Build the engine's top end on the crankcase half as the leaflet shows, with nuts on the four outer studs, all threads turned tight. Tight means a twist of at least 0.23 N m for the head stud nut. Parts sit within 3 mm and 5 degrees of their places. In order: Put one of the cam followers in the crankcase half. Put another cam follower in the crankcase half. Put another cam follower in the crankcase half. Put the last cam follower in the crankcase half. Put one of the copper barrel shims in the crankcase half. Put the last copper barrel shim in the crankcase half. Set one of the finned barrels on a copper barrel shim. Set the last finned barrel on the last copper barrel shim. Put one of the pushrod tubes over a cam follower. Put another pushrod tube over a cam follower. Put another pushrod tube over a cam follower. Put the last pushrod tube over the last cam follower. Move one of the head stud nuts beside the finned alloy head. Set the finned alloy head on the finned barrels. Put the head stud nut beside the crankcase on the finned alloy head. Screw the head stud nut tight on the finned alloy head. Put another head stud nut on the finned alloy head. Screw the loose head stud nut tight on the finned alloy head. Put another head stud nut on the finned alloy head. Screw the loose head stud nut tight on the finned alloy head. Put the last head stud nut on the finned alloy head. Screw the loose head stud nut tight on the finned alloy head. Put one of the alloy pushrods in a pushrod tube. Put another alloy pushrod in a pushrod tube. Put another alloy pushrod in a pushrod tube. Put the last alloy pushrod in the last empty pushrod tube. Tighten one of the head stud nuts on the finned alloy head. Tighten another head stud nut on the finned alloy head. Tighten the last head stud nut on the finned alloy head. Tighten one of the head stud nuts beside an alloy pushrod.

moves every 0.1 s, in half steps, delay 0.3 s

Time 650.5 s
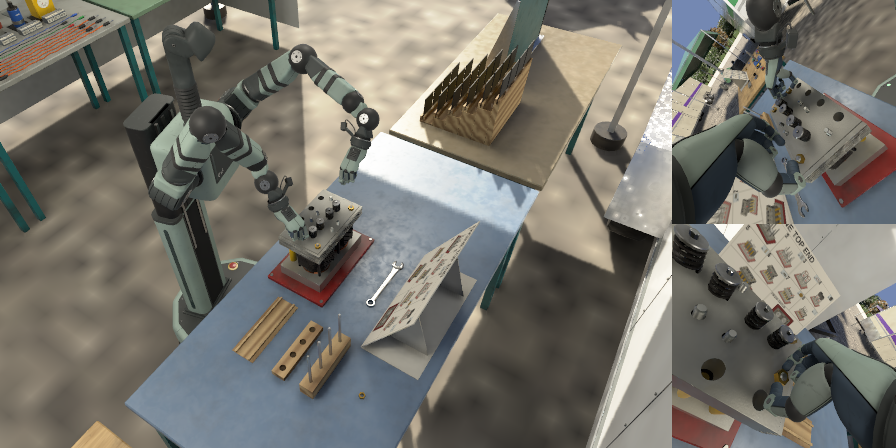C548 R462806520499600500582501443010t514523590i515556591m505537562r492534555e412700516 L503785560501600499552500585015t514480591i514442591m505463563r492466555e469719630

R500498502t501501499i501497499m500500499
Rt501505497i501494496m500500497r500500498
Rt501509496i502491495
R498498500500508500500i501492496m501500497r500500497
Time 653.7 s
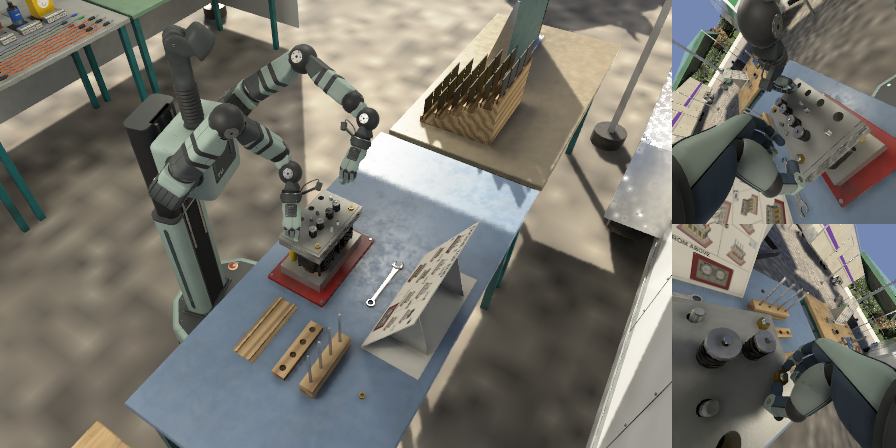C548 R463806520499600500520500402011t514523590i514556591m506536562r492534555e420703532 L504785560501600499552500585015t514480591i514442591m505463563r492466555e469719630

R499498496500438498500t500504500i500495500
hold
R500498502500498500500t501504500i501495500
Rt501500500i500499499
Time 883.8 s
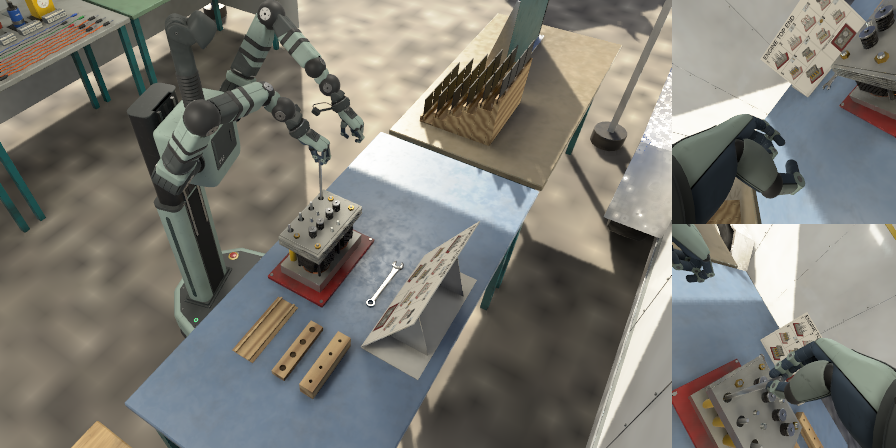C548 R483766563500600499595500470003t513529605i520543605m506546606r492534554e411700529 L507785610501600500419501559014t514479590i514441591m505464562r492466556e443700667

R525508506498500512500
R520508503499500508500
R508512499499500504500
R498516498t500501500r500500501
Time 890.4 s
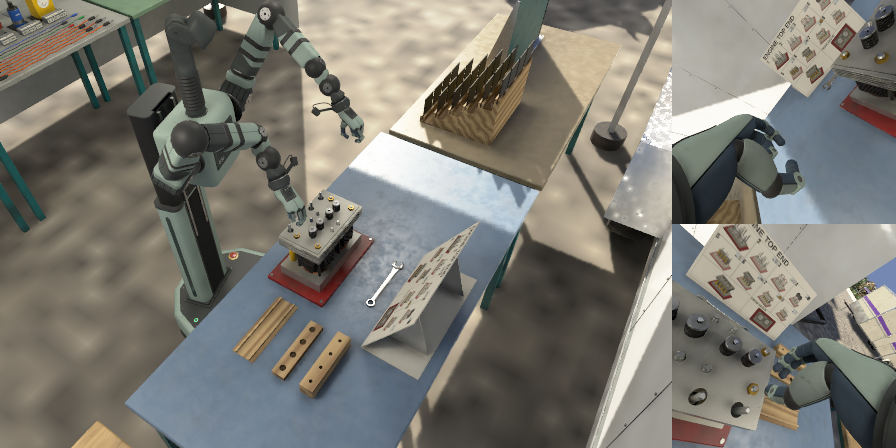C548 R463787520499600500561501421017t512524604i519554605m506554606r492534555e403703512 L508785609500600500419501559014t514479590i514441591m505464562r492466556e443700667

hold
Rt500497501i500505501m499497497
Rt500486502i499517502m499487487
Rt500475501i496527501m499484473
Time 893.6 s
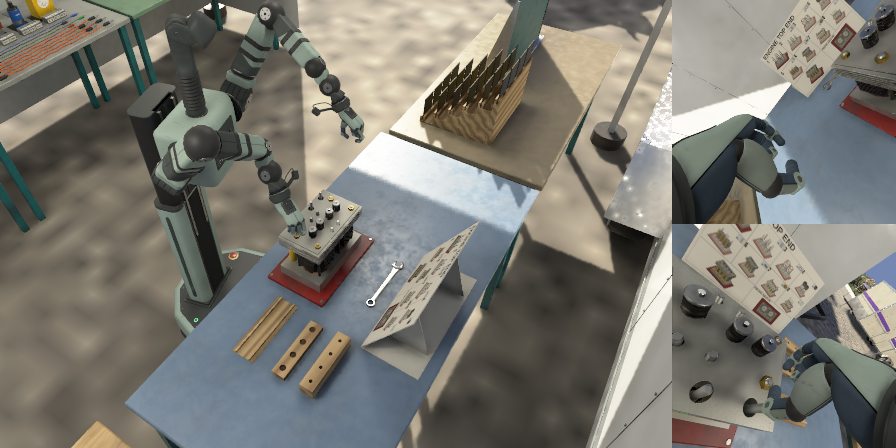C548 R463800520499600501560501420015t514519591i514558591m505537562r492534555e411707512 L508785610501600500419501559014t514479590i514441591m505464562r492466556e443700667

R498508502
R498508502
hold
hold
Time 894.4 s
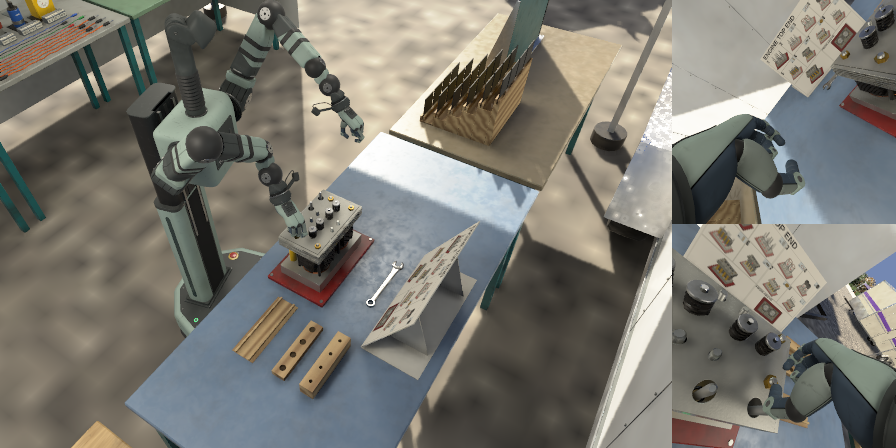C548 R463801520499600502556502417014t514520590i514558591m505537563r492534555e413708513 L507785610501600500419501559014t514479590i514441591m505464562r492466556e443700667

R496510501498542500500e526500553
R496508499500526500500e517504531
R496510497500512498500
R496514497t500502500i500499500
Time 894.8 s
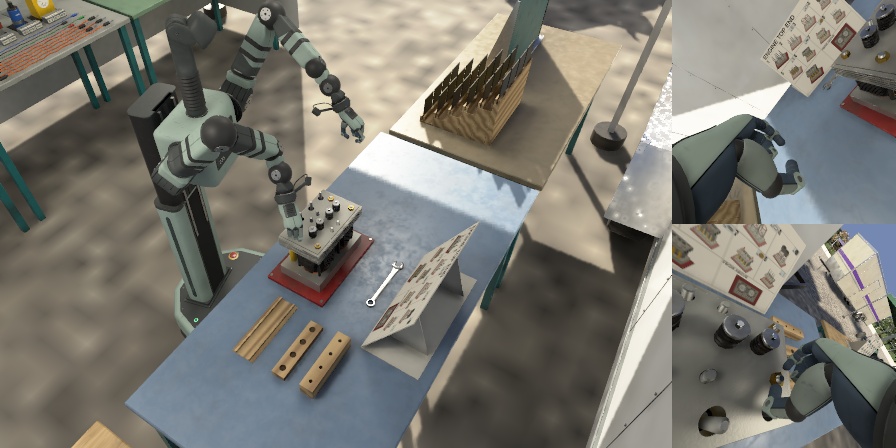C548 R463805520499600501524501403014t514520590i514558591m505537563r492534555e420708525 L508785610500600499419501559014t514479590i514441591m505464562r492466556e443701667

R498510500t501505500i501495500
hold
hold
Rt500502500i499502501
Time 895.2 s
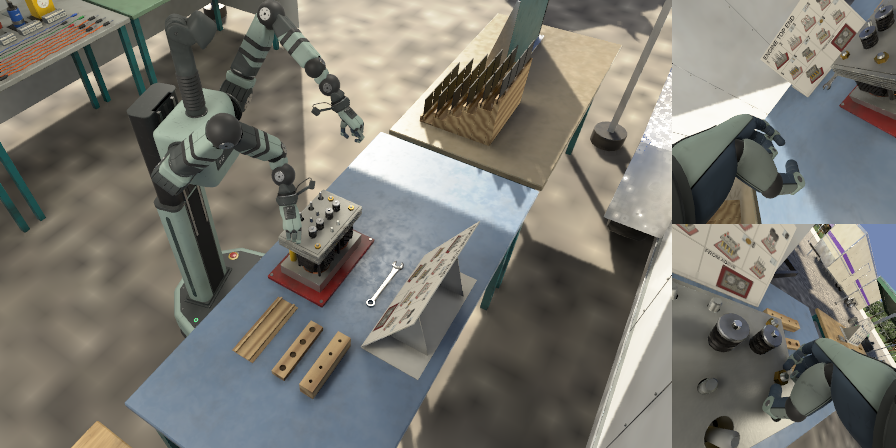C548 R463807520500600501519501402012t514522590i514556591m505537563r492534555e422709527 L507785610501600500419501559014t514479590i514441591m505464562r492466556e443700667

hold
Rt500502500
Rt500503500
Rt500501500
Rt501504498i501495499m500500499
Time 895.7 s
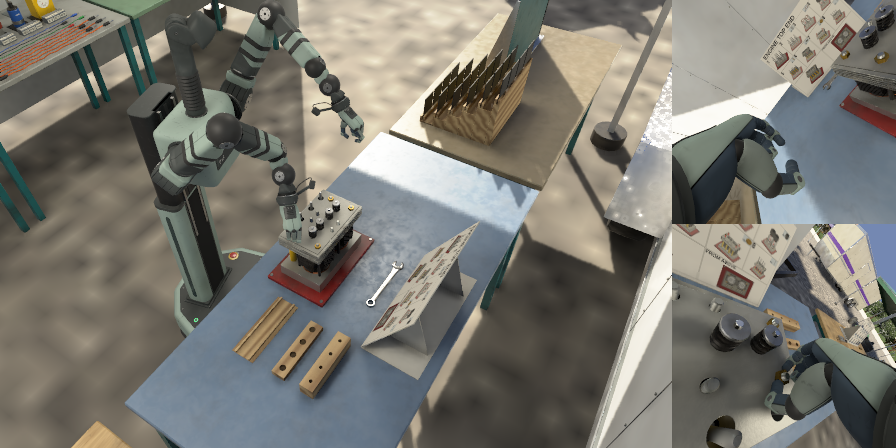C548 R463807521500600501519501402006t514527590i515555591m505537563r492534555e422709527 L508785610501600499419501559014t514479590i514441591m505464562r492466556e443701667

Rt501510495i502489495m500500497r500500498
Rt502515492i503484492
Ri503486493m500500497r500500498
Rt501516492i502485493m500500497r500500498
R500502498500502500500r500500498
R498502498500518502500t501516491m500500497r500500498
R495502495500534502500t504517491i496488493r500500498
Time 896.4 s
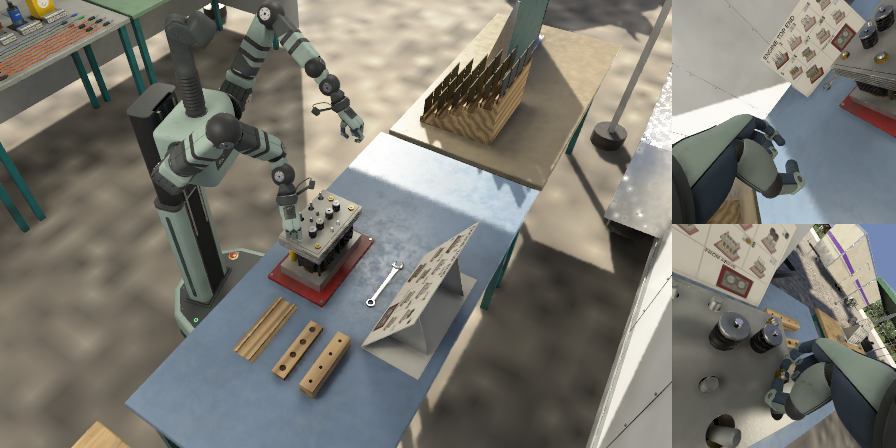C548 R462807520500600501518501402005t515527590i521552591m505537559r492534553e422709527 L507785610501600499419501559014t514479590i514441591m505464562r492466556e443701667

R493502495500542500500e517508529
R491502494500544500500i497488493m500500498r500500498e517508531
R489502494500544502500
R487502494500544502500e517516519
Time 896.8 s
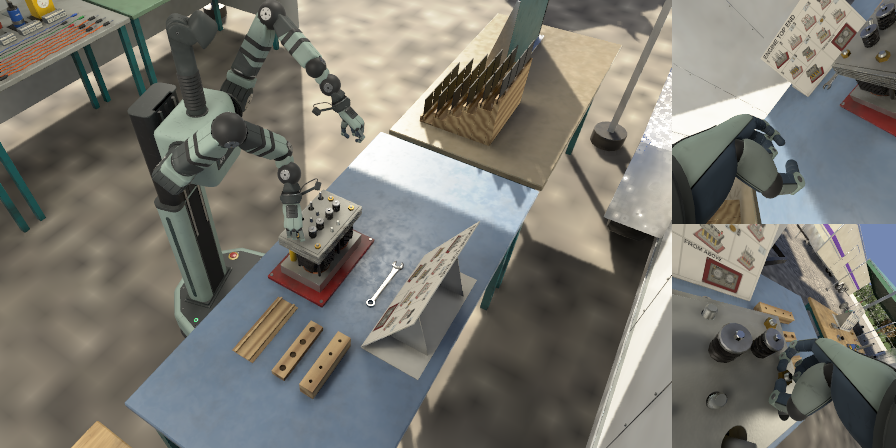C548 R464807521500600501497501400000t512530589i520549590m505537556r492534550e425711531 L508785610500600499419501559014t514479590i514441591m505464562r492466556e443700667

R482502497502544502500t501511494i501489494m500501498r500501498e514512525
R482498501500540500500t499506498i500496499
R484498501500526500500t499503500i500499501m500501498r500501498
Rt499501501i500501502r500501499
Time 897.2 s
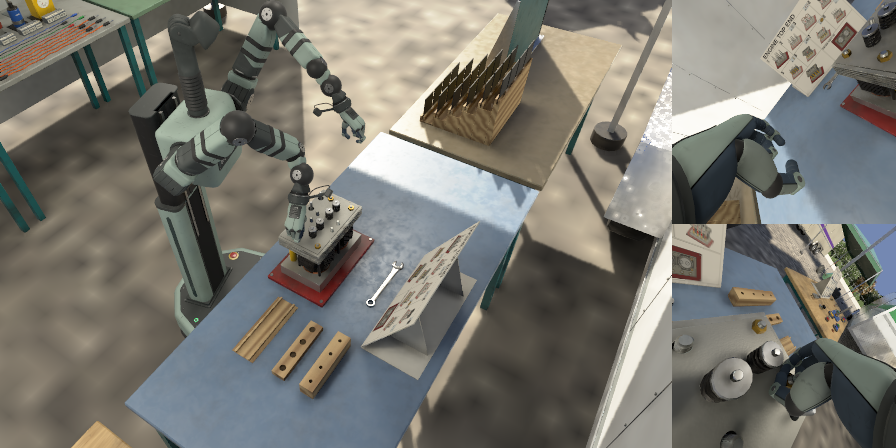C548 R465807520500600501465501406000t517535587i517544588m505537554r492534548e428713536 L508785609500600500419500559014t514479590i514441591m505464562r492466556e442700667

Rt498499502i499503503m500500501r500501500
R481500503m500499504r500500503
Rt499499501i499504502r500499504
Rt499496501i499506502m500499504r500499504
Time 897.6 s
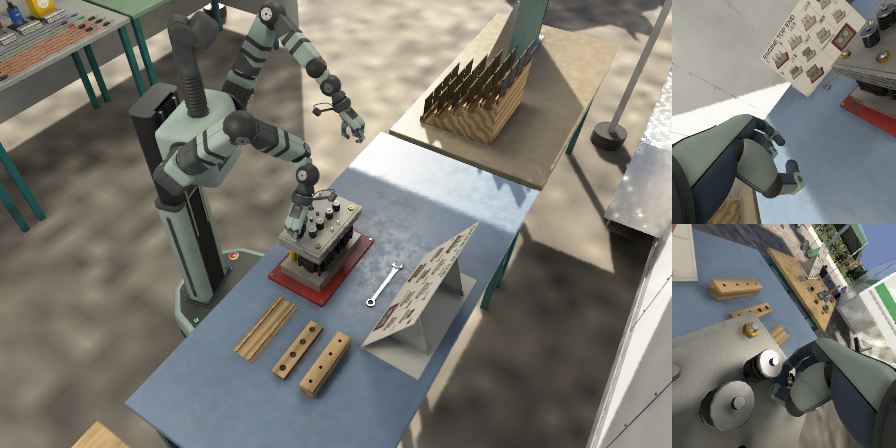C548 R465807520501600500455501411000t516534589i517543589m505538552r492536547e429714537 L508785610500600499419501559014t514479590i514441591m505464562r492466556e442700667

Rt498491502i498511502m500500504r500499504
Rt498488501i498514502m500500505r500499505
Rt499489501i498515503m500500505
Rt499489502i497516503
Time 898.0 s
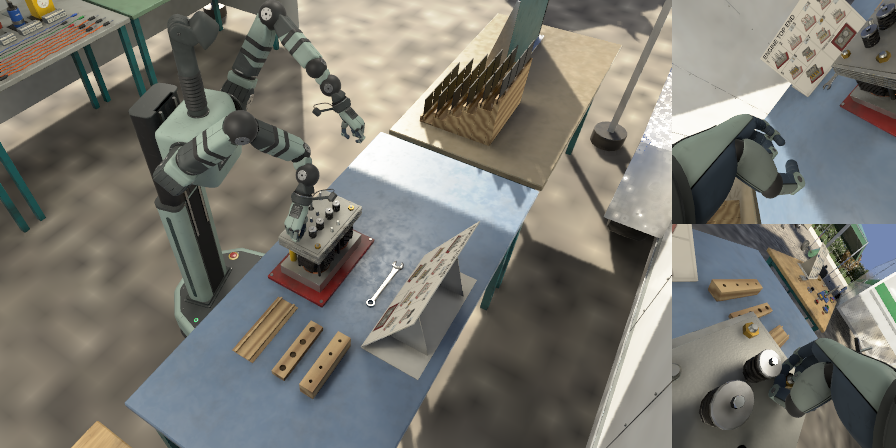C548 R465807520501600500455501411000t515532589i517544589m505537557r492534551e429714537 L508785610500600500419501559014t514479590i514441591m505464562r492466556e442700667

Rt500491502i496517504
Rt500493502i496517503m500500502
hold
Rt499499500i499502501
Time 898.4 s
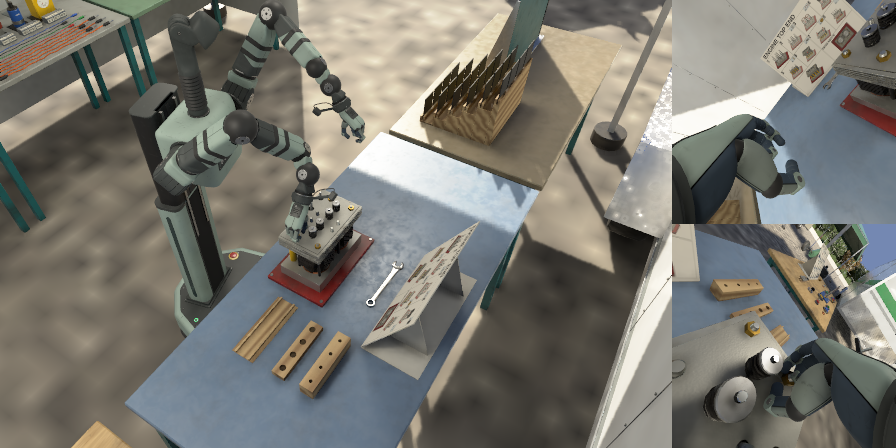C548 R464807520500600500455500411013t514520590i515556590m505536562r492534555e429714537 L508785610500600499419501559014t514479590i514441591m505464562r492466556e442700667

Rt500506498i501493499m500500499r500500499
Rt500513496i502486496m500500497r500500498
Rt502518494i503482493
R496502499500496500500i502487495m500500497r500500498
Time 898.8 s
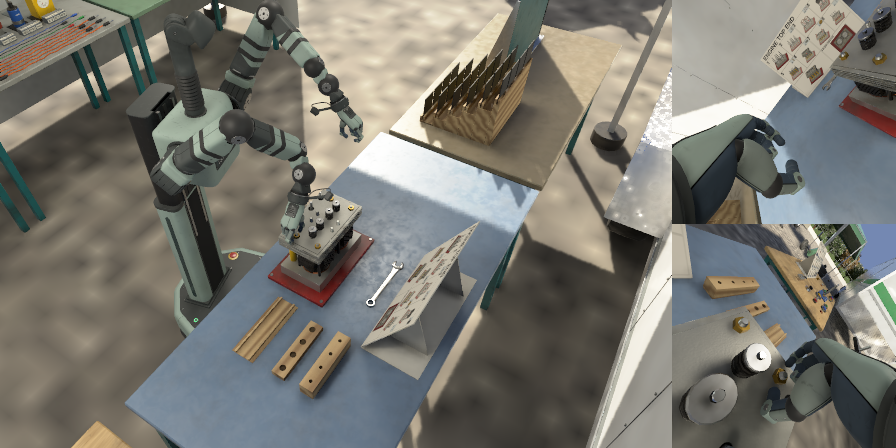C548 R462807520500600500454500411019t514518590i514562591m505537563r492534555e429714537 L507785610501600499419501559014t514479590i514441591m505464562r492466556e443701667

R496498499500484500500t501509498i501491497m500500497r500500498
R498498498502468500500t501507498i501493498r500500498
R499498496502450500500t500503499i501495499m500500497r500500498
R501496496500438500500t499497500i500500501r500500498
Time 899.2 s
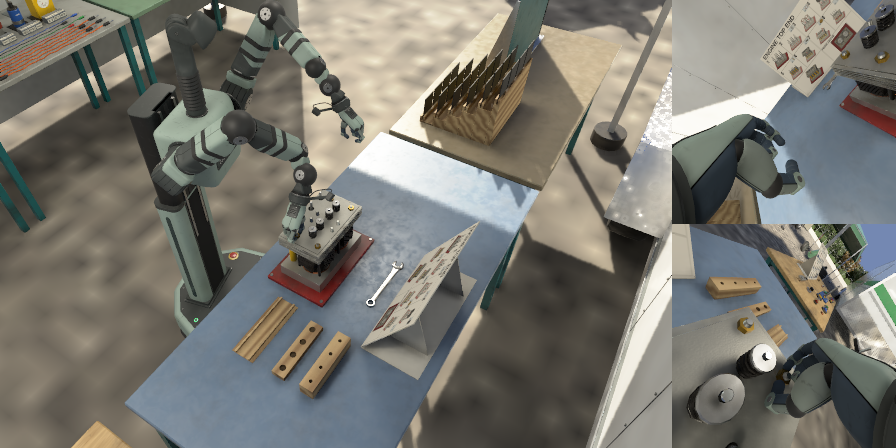C548 R463807521500600500459500409007t515526589i515555590m505537559r492534553e429713537 L508785610501600499419501559014t514479590i514441591m505464562r492466556e443700667

R499496496500440500500t499493501i499505501m500500497r500500498
R496496497500448500500m500500499r500501499
R496498497500462500500t500498501i500503501m500500506r500500505
R498502498500478500500t500502501i500499501m500500507r500500506
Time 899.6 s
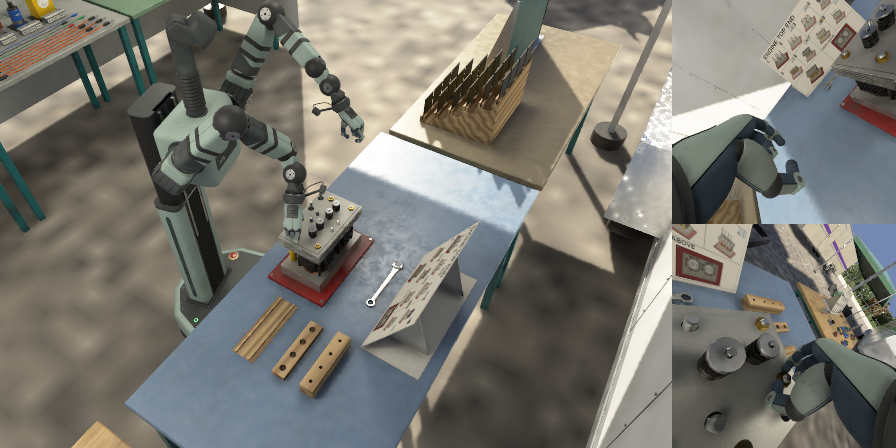C548 R463807520499600501500501400009t514523589i515554590m505537556r492534550e423708535 L508785610500600499419501559014t514479590i514441591m505464562r492466556e443701667

R500502500500490498500t500504501i500496501
Rt500505500i500496500
R498500500502500500500i500495501
Rt500501499i500497499
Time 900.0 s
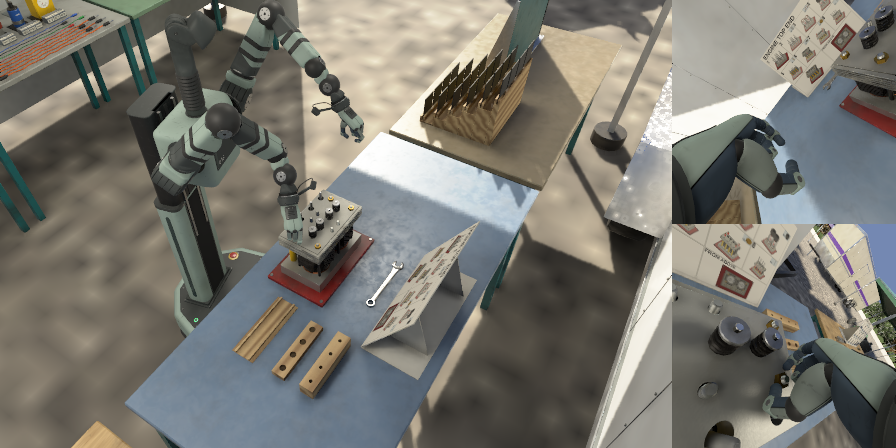C548 R463807520499600500520500402011t514522591i514556591m505536562r492534555e421706534 L508785610501600499419501559014t514479590i514441591m505464562r492466556e443701667

R498502502t501508496i502491496m500500498r500500498
Rt502515492i503486491m500500497
Rt502515492i503487492r500500497
Rt502512495i502490496m500500497
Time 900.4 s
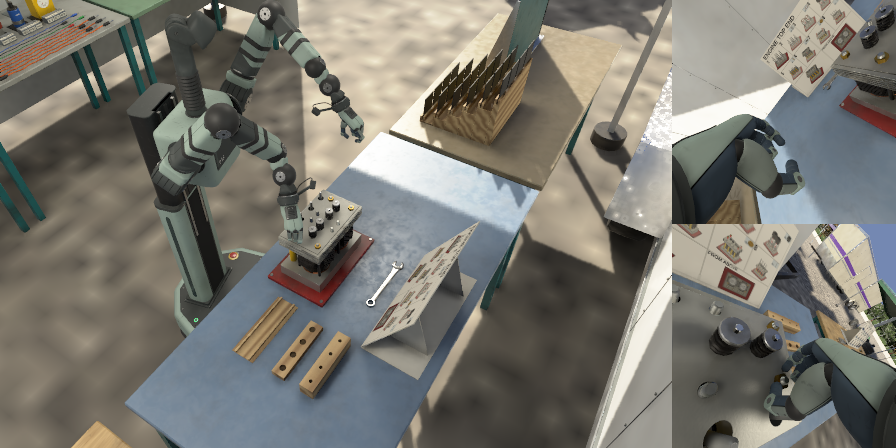C548 R463807520499600501520501402007t514524590i515552591m505537562r492534555e421706533 L508785610501600499419501559014t514479590i514441591m505464562r492466556e443701667

Rt501509496i501492497r500500498
R500500498500504500500t500511495i499490495m500500497r500500498
R500500498500518500500t500510495i500491495r500500498
R498500498500534500500t501508496i501494497m500500497r500500498
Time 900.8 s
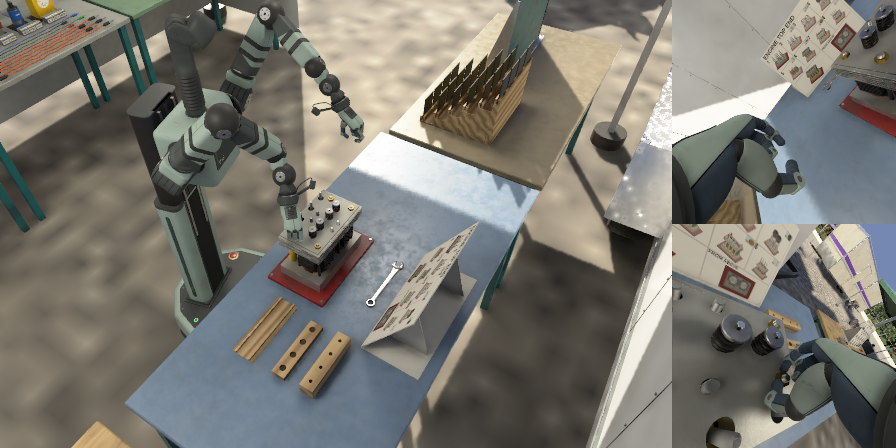C548 R463807520499600501520501402006t515526590i517551591m505537558r492534552e421706533 L507785610501600499419501559014t514479590i514441591m505464562r492466556e443701667

R498500498500542500500t502510495i501492496r500500498
R498500498500544500500t503507497i501495498m500500498r500500498
R496500499500544500500t503509496i501493497m500501498r500501498
R496500499500544500500t502508497i501494497
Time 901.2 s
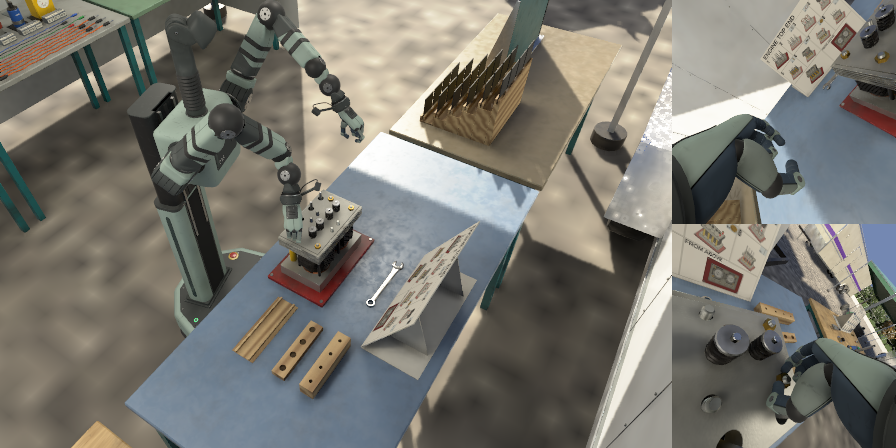C548 R464807520499600501498501400006t513526590i515551590m505537555r492534550e424708536 L508785610501600499419501559014t514479590i514441591m505464562r492466556e443701667

R496500499500542500500t502510496i501492496r500501499
R494500501500540500500t500509496i502491495r500501499
R494500501500524500500t500510495i502489494
Rt500511494i502488493
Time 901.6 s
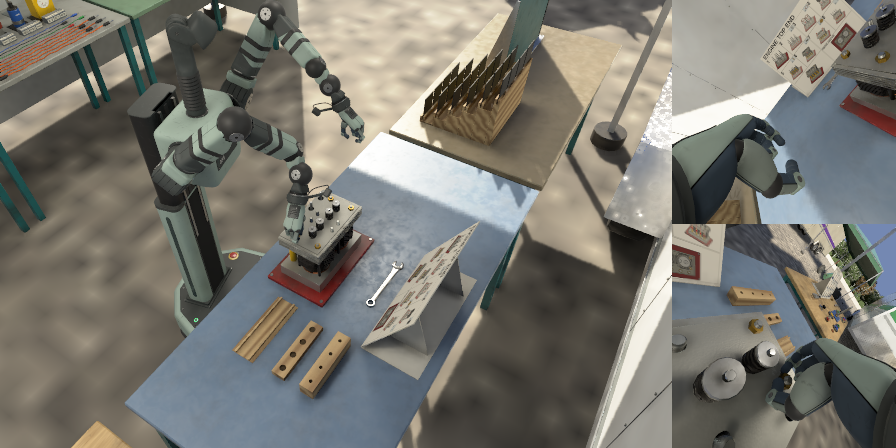C548 R464807520499600501465501406003t516528589i515551590m505538553r492535548e428712537 L508785610500600500419501559014t514479590i514441591m505464562r492466556e443700667

Rt501512493i503487492
R493498503500500500500
Rt501515492i500490496
Rt500512495i500494500
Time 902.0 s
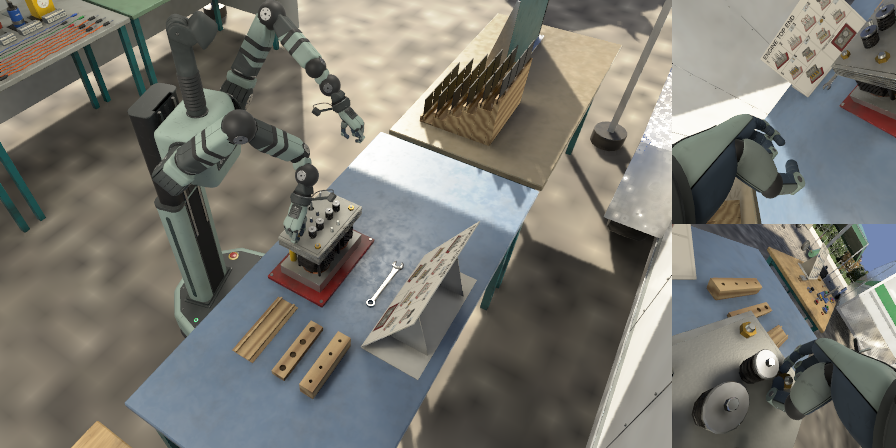C548 R464807520499600501455501410000t516530589i519544587m505538553r492536547e429714538 L508785610501600499419501559014t514479590i514441591m505464562r492466556e443700667

R488500500t500510496i500495500
Ri500496499
Rt499503499i499500500m500500502r500499502
Rt497494502i496510503m500498506r500498505
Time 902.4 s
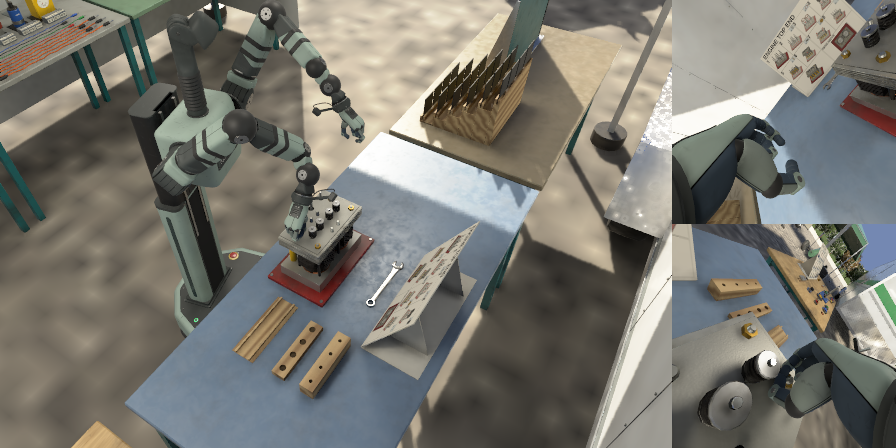C548 R465806520499600501455501411000t517533588i518541588m505538553r492536547e429714538 L508785610500600499419501559014t514479590i514441591m505464562r492466556e442700667

Rt497488502i496515503m500500507r500498506
Rt497488502i496517504m500500505r500499506
Rt499490502i497518505m500500505
Rt499496500i496515504
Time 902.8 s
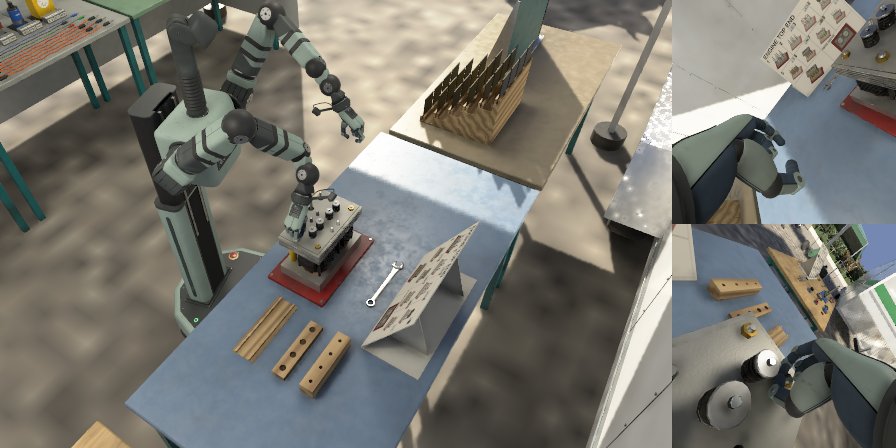C548 R465806520499600501455501411000t515529590i517545587m505536558r492534551e429714538 L508785610500600499419501559014t514479590i514441591m505464562r492466556e443700667

Ri498505501m500500502
hold
Ri499499501
hold
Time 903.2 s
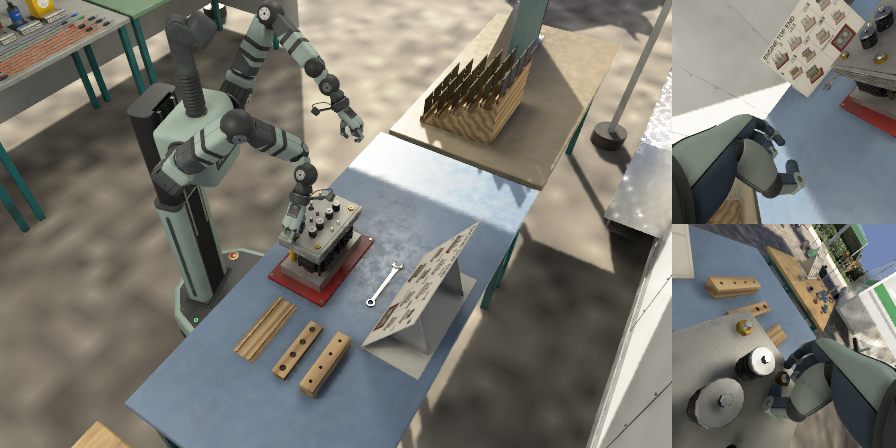C548 R463806520499600501455500411016t514520591i514562592m505536562r492534555e429714538 L507785610501600499419501559014t514479590i514441591m505464562r492466556e443700667

Ri500498501
hold
Ri500497500
R500502500502488500500
R500502500502464500500
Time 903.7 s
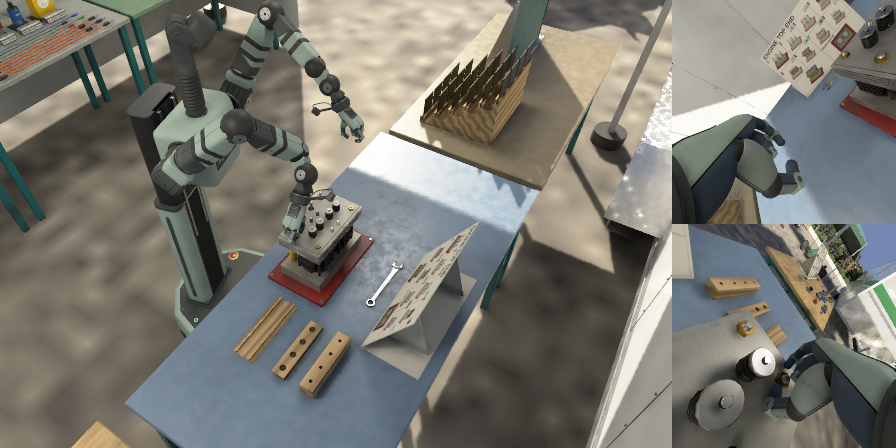C548 R463806520499600501455500411016t514520590i514561592m505537562r492534555e429714538 L507785610501600499419501559014t514479590i514441591m505464562r492466556e443701667

R498502500500448498500i500498501
R496502499500442498500
R498502500502452500500t501502500i500497501
R500502502502476500500t501504500i501495500
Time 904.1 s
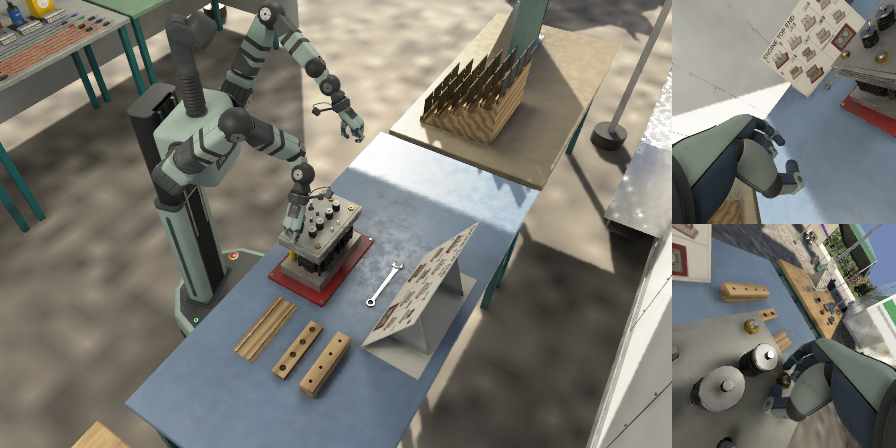C548 R463807520499600500475500403014t514520590i514558591m505537562r492534555e427711537 L508785610500600499419501559014t514479590i514441591m505464562r492466556e443701667

Rt501504500 L500500498
Rt500504500i500495500
Rt500500499i500499500
R498502500t500507497i501492497m500500498r500500499
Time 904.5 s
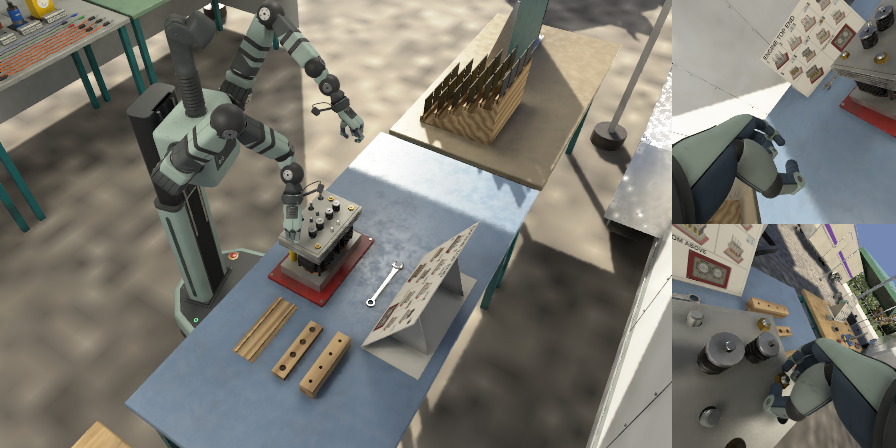C548 R463807520499600501496501400009t514523590i515554591m505537562r492534555e424708536 L508785610501600500419501559014t514479590i514441591m505464562r492466556e443701667

Rt502513494i503487493m500500497r500500497
R498500500500498500500t502516493i503485492
Rt501513494i502489494m500500497
Rt501514493i501487492r500500498
Rt501512494i501488493m500500497r500500498
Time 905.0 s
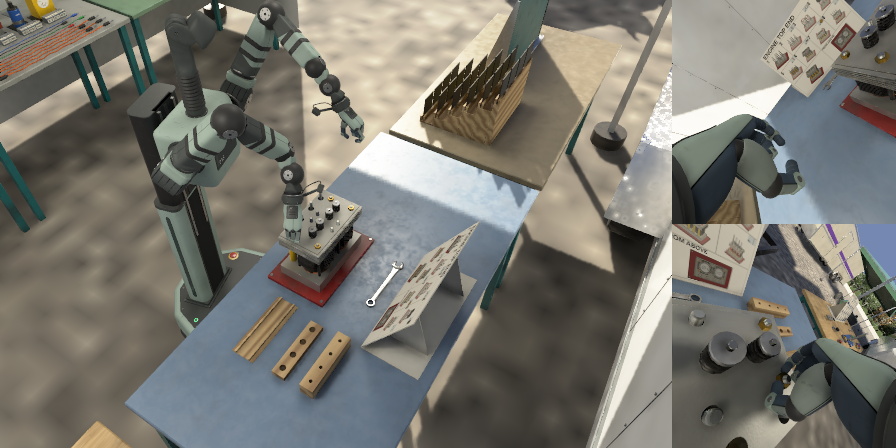C548 R463807520499600501497501400006t515525590i516551590m505537560r492534553e424708536 L508785610501600499419501559014t514479590i514441591m505464562r492466556e443701667

Rt501514493i501487492r500500498
R498500498500508498500m500500497r500500498
R498500498500526500500t502516492i500486492r500500498
R496500499500538500500t504516492i502485492m500500498r500501498
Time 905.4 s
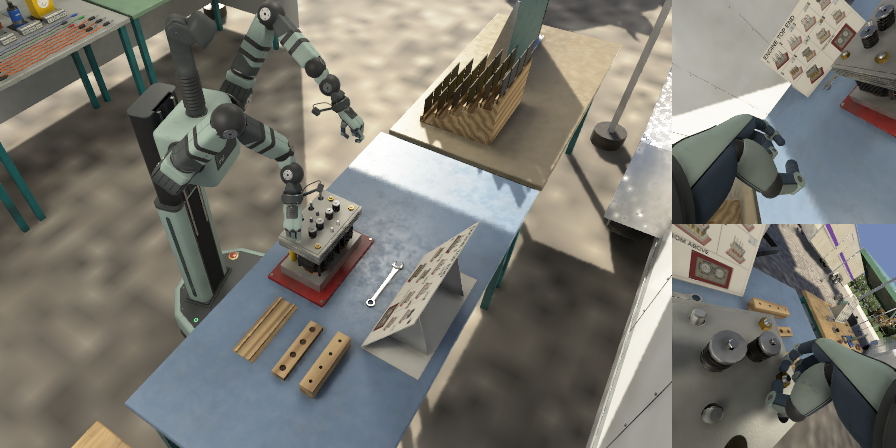C548 R463807520499600501497501400005t515526590i519550591m505537557r492534551e424708536 L508785610501600499419501559014t514479590i514441591m505464562r492466556e443701667

R494500499500544500500t505517491i502484491m500501498
R494502499500544500500r500501499
R494502501500544500500r500501499
R493500505502544500500t501516492i502484491
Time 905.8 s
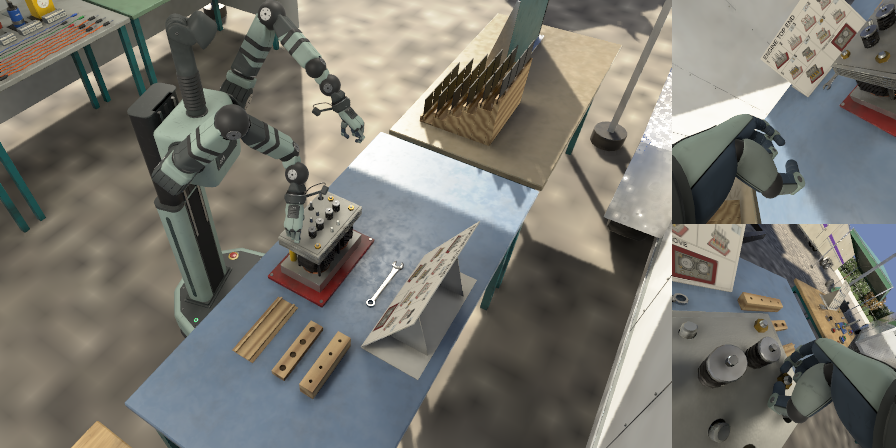C548 R464807520500600501477500403005t512526591i515550591m505537554r492534548e427711538 L508785610500600499419501559014t514479590i514441591m505464562r492466556e443700667

R493500507502542500500e518520511
R494500509500534500500t499506498i502488493r500501499e516516515
Rt498505499i501490495
Rt498502500i501492496
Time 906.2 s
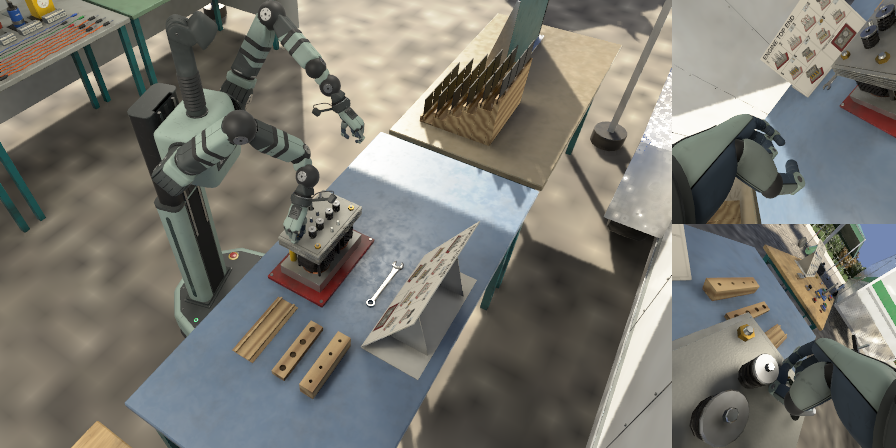C548 R464807519500600501445501416000t518537586i517545590m505538553r492535547e431715538 L508785609501600500419501559014t514479590i514441591m505464562r492466556e443700667

R494500511502500500500t498500501i501494498
Rt498498501i500496499
Rt498497501i500498499
Rt498496501i500498499m500500501r500499501
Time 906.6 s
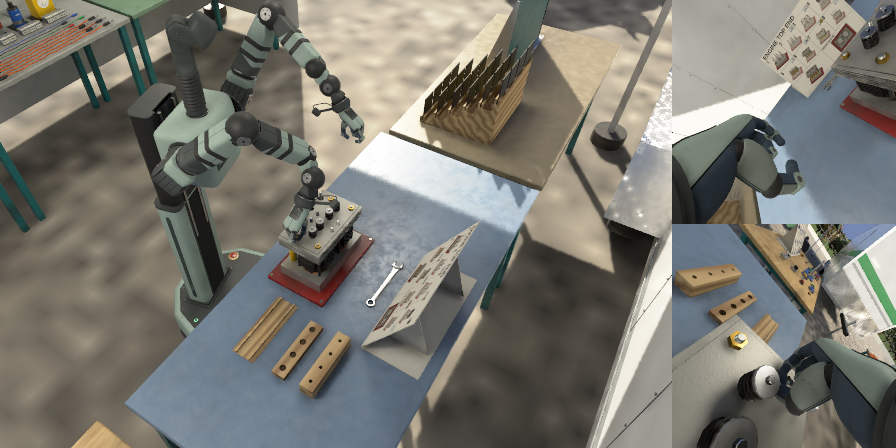C548 R464807519500600501436501423000t517536588i517545591m505538553r492536547e431716539 L508785609501600500419501559014t514479590i514441591m505464562r492466556e443700667

Rt498496502i499500500m500500502r500499502
Rt498492503i499506501m500499504r500499504
Rt498489503i498511501m500500505r500497506
Rt498490501i498511500m500500505r500498506
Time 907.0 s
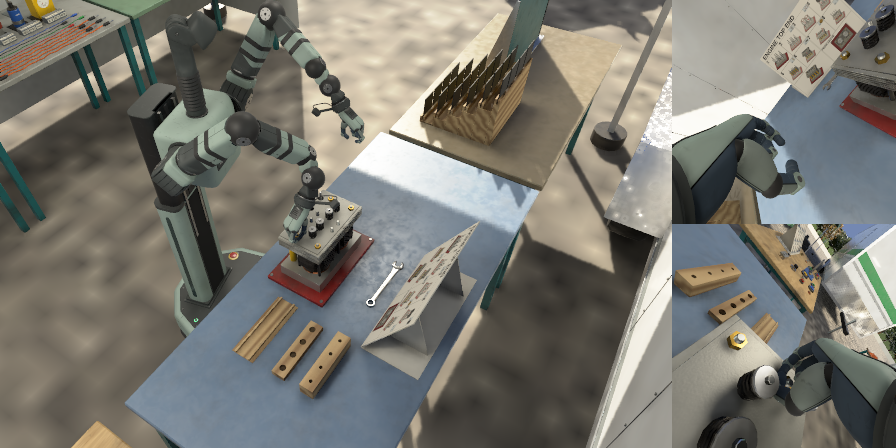C548 R464807519500600501436501423000t517535588i517545591m505538553r492536547e431716539 L508785609500600500419501559014t514479590i514441591m505464562r492466556e443700667

Rt498490500i498510500m500500505r500500505
Ri498507500m500499504r500501503
Rt500497500i499505500
Ri499504501
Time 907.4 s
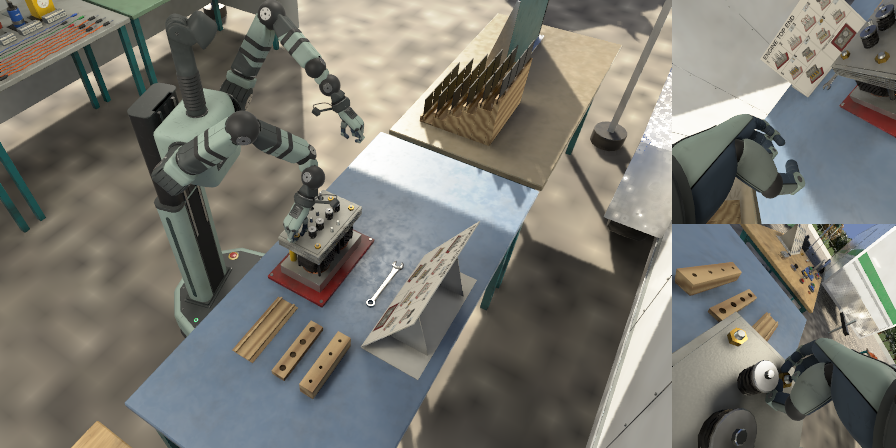C548 R464807520500600501436501423009t515524590i515555591m505537559r492533553e431716539 L508785610501600499419501559014t514479590i514441591m505464562r492466556e443700667

Rt500501500
Rt500503499i500498500r500500499
Rt500506498i501494499m500500498r500500497
Rt500509497i501491497m500500497
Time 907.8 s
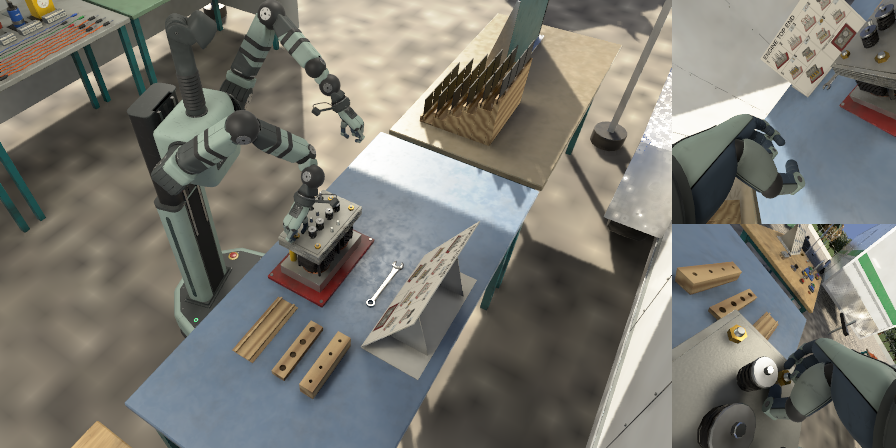C548 R464807520500600501436501423016t514520590i514560590m505536562r492534556e432716539 L508785610500600499419501559014t514479590i514441591m505464562r492466556e443700667

Ri501492498
Rt500495502i499503502m500500502r500500502
R498498500500494500500i499505503
R496496499500472500500t500493502
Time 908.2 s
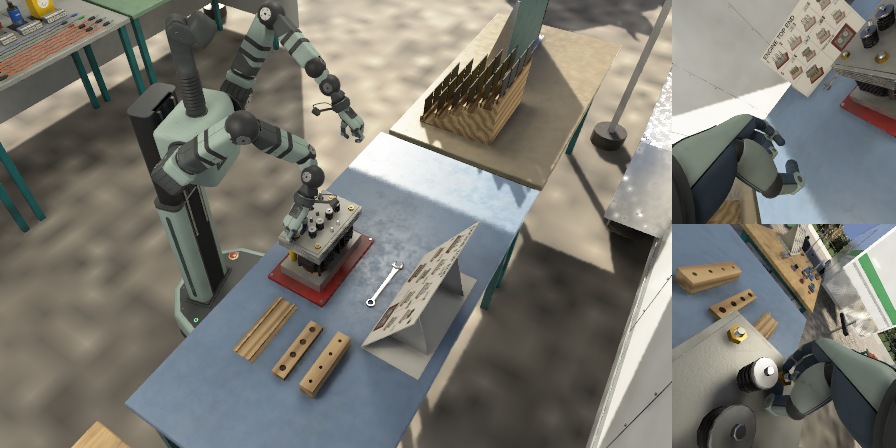C548 R464807520500600501436501423006t514527588i515555589m505536560r492534553e432716539 L508785610501600500419501559014t514479590i514441591m505464562r492466556e443700667

R494496499498452500500t500497501i499505502
R494498499498444500500
R496498497500444500500
R498500498502444500500
